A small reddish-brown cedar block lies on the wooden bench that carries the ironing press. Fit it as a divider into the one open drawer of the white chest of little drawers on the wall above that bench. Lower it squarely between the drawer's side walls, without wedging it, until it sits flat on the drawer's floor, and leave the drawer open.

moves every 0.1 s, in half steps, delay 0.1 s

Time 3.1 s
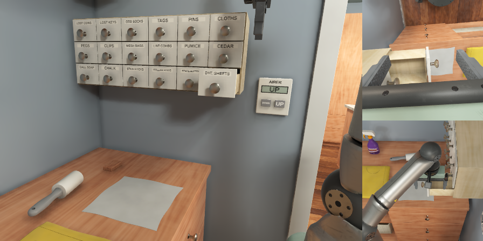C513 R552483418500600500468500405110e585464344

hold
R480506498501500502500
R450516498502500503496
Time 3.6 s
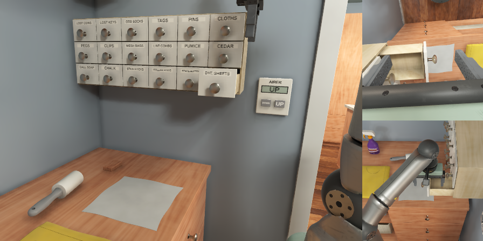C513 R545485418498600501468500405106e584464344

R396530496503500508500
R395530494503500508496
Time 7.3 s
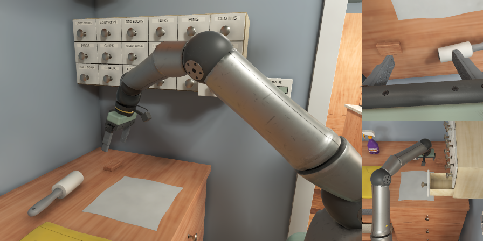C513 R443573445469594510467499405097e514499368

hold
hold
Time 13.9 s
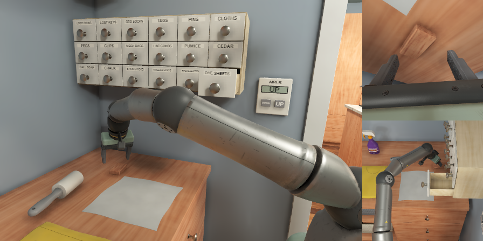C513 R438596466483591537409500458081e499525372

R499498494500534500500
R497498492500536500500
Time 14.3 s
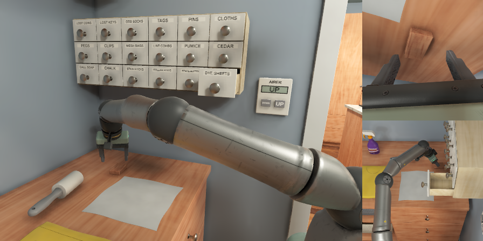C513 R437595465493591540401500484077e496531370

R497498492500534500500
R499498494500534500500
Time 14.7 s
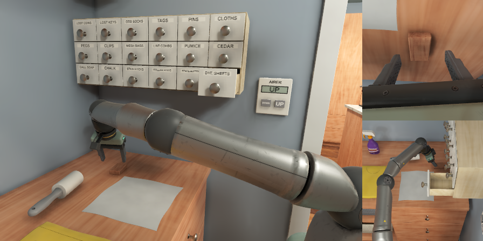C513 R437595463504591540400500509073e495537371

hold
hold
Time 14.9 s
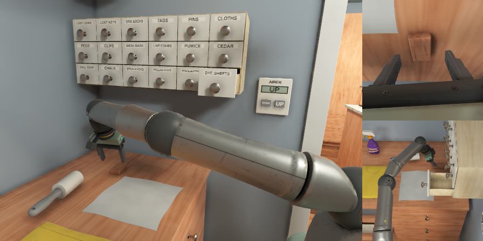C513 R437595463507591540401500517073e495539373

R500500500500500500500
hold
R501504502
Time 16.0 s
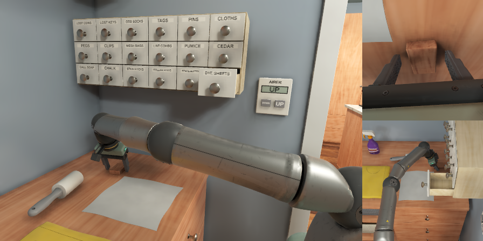C513 R439607469508591540402500518073e495546378

hold
R499500498500500500460
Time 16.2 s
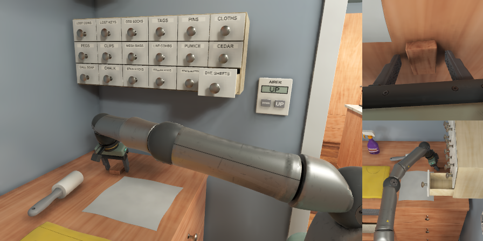C513 R439608469508591540402500518073e495546379

R500500500500500500460
R500500500500500500460
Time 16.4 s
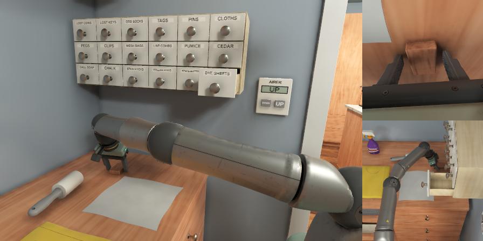C513 R439608469508591540402500518050e495546379

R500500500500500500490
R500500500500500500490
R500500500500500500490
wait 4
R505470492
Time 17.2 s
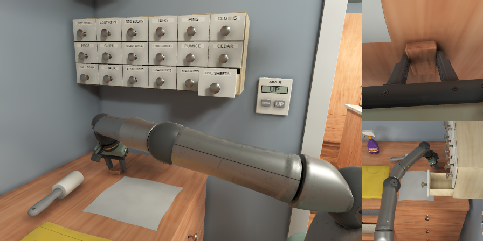C513 R439608469508591540402500518044e495546379

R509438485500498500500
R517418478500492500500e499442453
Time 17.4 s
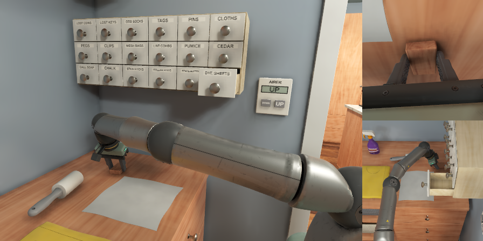C513 R439605468508591540402500518044e495545378

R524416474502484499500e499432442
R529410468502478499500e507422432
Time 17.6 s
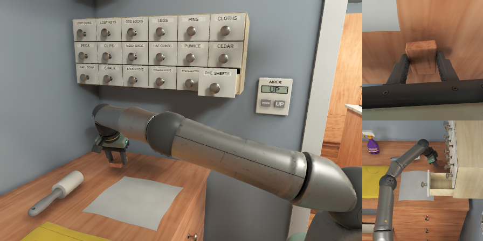C513 R441596466506591540401500515045e495538373

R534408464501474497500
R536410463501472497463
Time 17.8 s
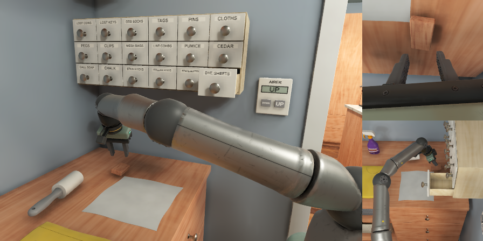C513 R444586462503591541400500507037e495529365

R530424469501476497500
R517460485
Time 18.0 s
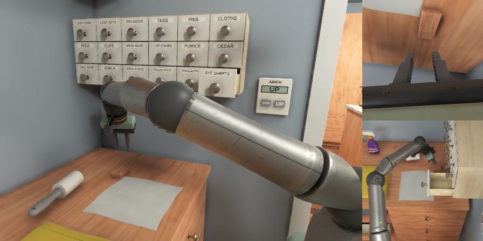C513 R448576459499591542400500496017e498519358

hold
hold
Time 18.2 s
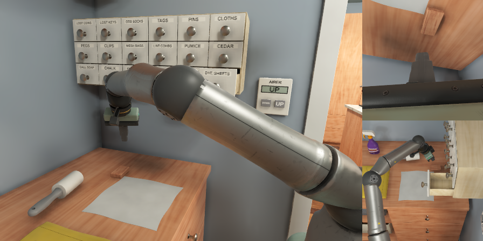C513 R450571456497591542400501491000e500515356

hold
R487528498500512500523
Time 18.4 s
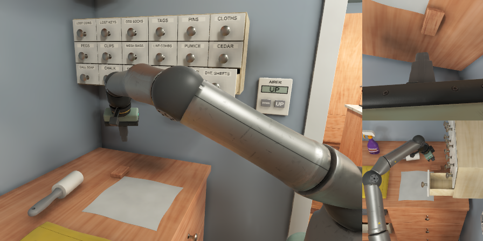C513 R450571457497591542400501491000e500515356

R476558499498524501540
R467578497498530501539
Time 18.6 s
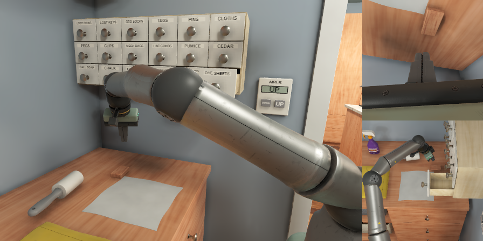C513 R449573457499591542400501495015e499517356

R467582497499532503532
R470574497499528503500
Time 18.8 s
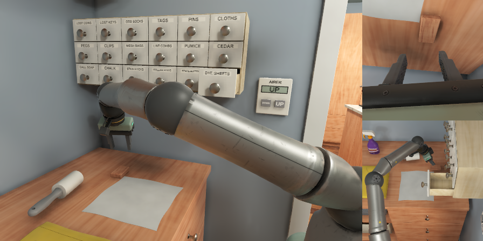C513 R445582456503591541400501506054e496524359

R476556499500522500500
R487528498500512500500
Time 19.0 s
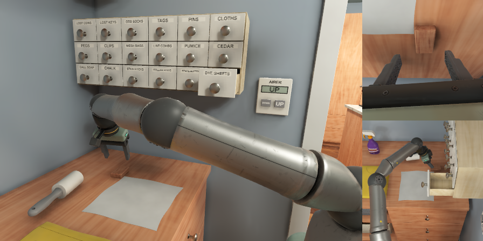C513 R442590456507591540401500517072e494531361

hold
hold
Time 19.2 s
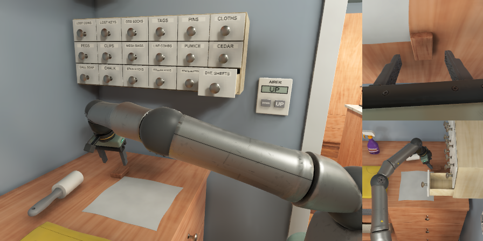C513 R440594456510591540403500523072e493535363

R500500500
R501504502
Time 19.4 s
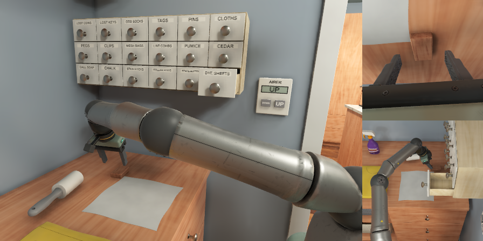C513 R440594456509591540403500523072e493535363

R504520510500502500500
R505538520
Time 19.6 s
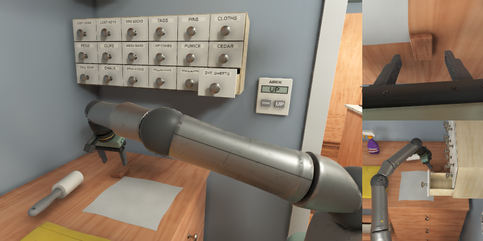C513 R440594456509591540403500522072e493535363

R507548526e495532519
R508546524
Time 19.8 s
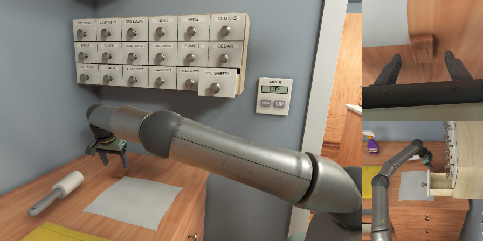C513 R441599458510591540403500523072e493537365

R506538517500502500500
R506528513
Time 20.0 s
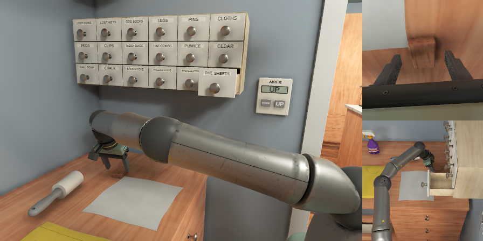C513 R442604461510591540403500523072e493541367

R501514506
hold
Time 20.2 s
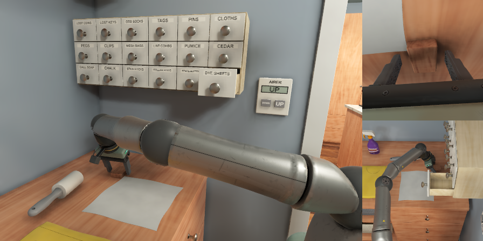C513 R442607462510591539403500524072e493543369

hold
R500500500500500500460
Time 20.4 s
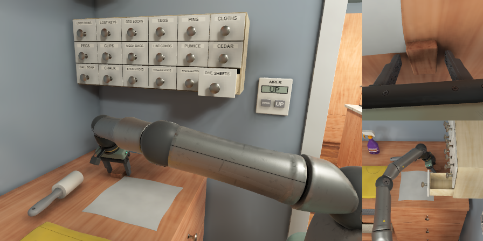C513 R442608462510591539403500524072e493543369

R500500500500500500460
R500500500500500500460
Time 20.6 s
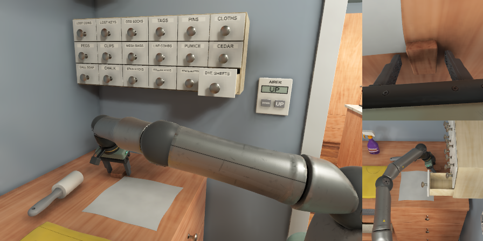C513 R442608462510591539403500524058e493543369

R500500500500500500460
R500500500500500500490
R500500500500500500490
R500500500500500500490
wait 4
R504470495500498500500
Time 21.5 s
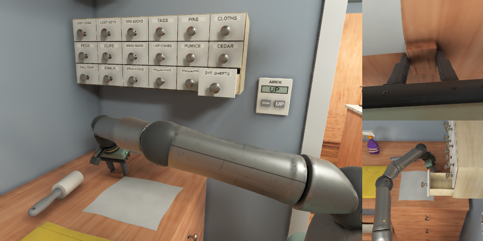C513 R442608462510591539403500524044e493543369

R509440488500496500500
R515420479500492500500
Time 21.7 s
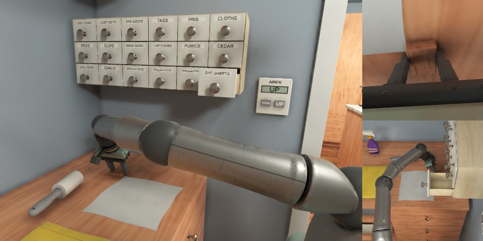C513 R443605462510591539403500524044e493541368

R522416475500486500500e508438453
R527410471502478499500
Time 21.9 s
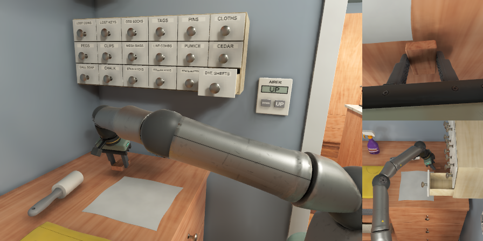C513 R444597460508591540402500521044e493535364

R530408469501472497500
R532408468501470497500
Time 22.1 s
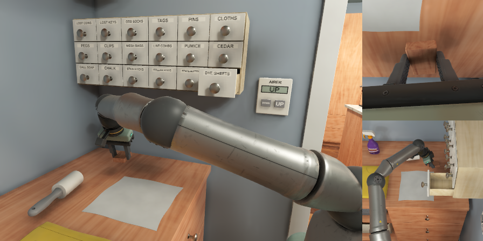C513 R447587457505591541401500513044e495527358

R535408469501472497500
R534408467501472497500
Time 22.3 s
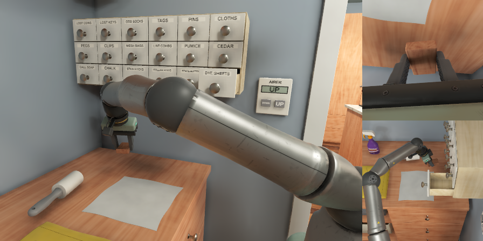C513 R451576453501591541400500501044e499517352

R535408469499470498500e546428464
R537408468499470498500e550432467
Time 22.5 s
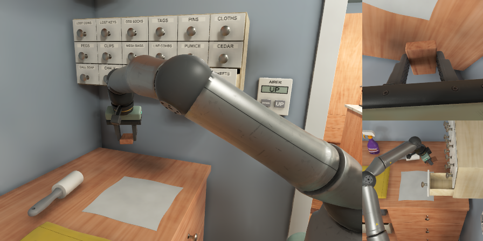C513 R455566450497591542401501490044e504508348

R537410468501472497500e558430471
R539412469501472497500e565430476
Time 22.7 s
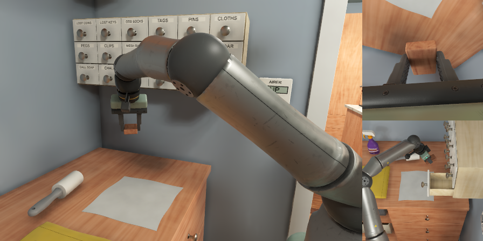C513 R459556446492591541402501478044e509500344

R542412469501470497500e569434478
R544412468502470499500e573438481
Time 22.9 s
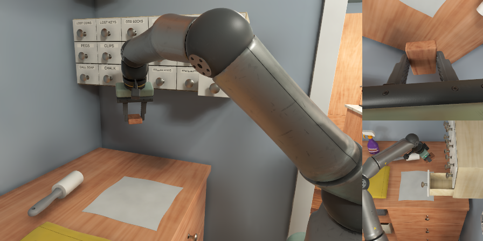C513 R463546442488591540406502467044e517492341

R545414467502470499500e578442485
R548416468501470497500e581446490
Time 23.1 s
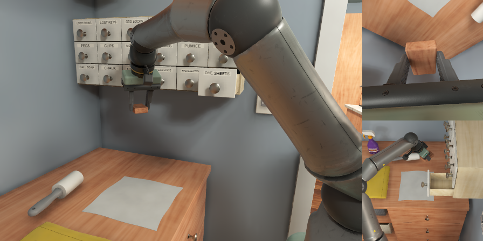C513 R468536439484591539410503456044e525485339

R551416468499472498500e583450493
R553418467499472498500
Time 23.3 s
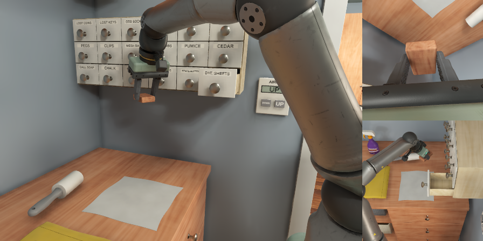C513 R473527435480591538416504446044e534479337

R553418467501470497500
R556420470501470497500
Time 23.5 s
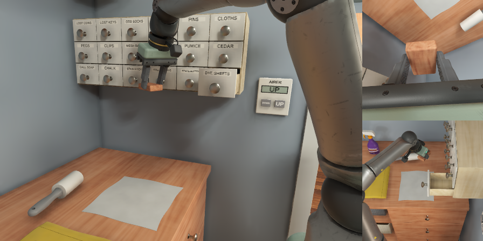C513 R479517431476591535422504437044e544474337

R563426473501470497500e589470503
R573436478499472498500e564484489
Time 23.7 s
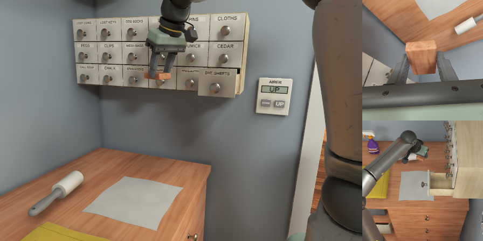C513 R485509428473591532430505428044e555469338

R577444480499472498500e538494474
R583454486501474497500
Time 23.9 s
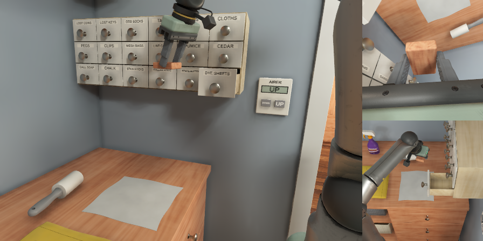C513 R493501426470591529439505421044e563467337

R590464493502476499500
R593476501500478500500
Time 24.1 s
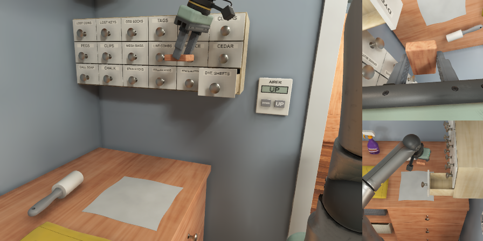C513 R503496424468591526448506415044e566467333

R593488506499480498500e503502486
R593500513501482497500e483506487
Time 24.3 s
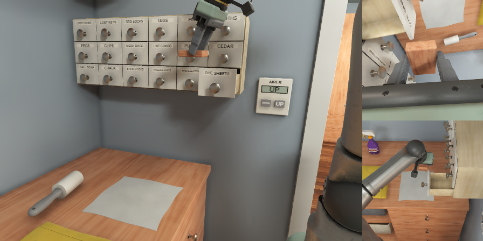C513 R513494424465591523455506411044e567467331

R589508515502486499500e470508493
R575512515500490500500e468508501
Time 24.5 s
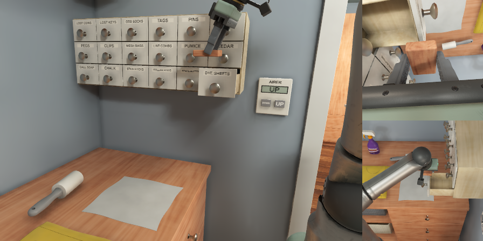C513 R523494425464591521462506408044e566468330

R555512513499492498500e472506508
R529508508e483502506
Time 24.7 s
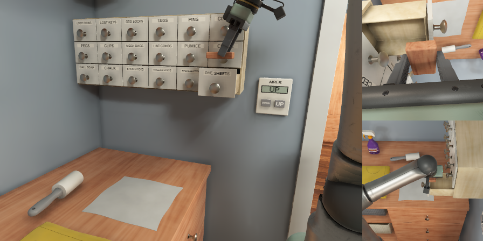C513 R532495427463591520466506406044e562468329

hold
hold
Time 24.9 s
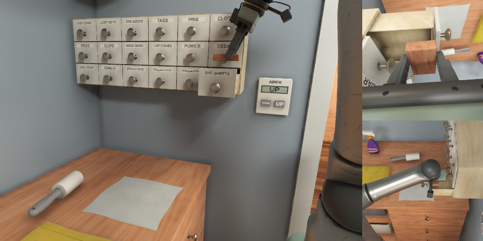C513 R536496428464591519468506406044e560469330

hold
R492518514
